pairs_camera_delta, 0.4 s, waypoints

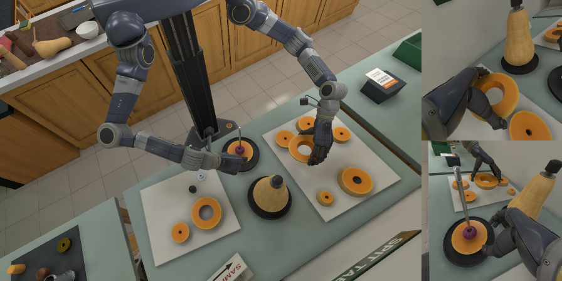R 103 75 825, 26 3 96, 94 20 -26, 54, tips 15 12 124, 23 81 126, 6 81 125, -10 40 66, -21 39 59. L 382 32 803, -19 54 82, -4 -84 55, 96, tips 16 20 119, 21 -116 119, 3 -114 121, -13 -110 119, -28 -105 102. Base. Camera 866, -14 -48 -87

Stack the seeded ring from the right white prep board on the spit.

R: position x=-49 y=+68 z=-38 rotation rx=-0.8 ry=+6.7 rz=+14.4 grip=+1 thumb thumb_x=+0 thumb_y=+0 thumb_z=+0 index index_x=+0 index_y=+0 index_z=+0 ring ring_x=+0 ring_y=+0 ring_z=+0 little little_x=+0 little_y=+0 little_z=+0 | L: position x=-77 y=-39 z=-54 rotation rx=+1.1 ry=+3.9 rz=+8.3 thumb thumb_x=-3 thumb_y=-12 thumb_z=+3 index index_x=+0 index_y=+16 index_z=+6 middle middle_x=+1 middle_y=+9 middle_z=+2 ring ring_x=+0 ring_y=+4 ring_z=+1 little little_x=+0 little_y=+0 little_z=+0 | base forward=+0 left=+0 turn_left=+0.0
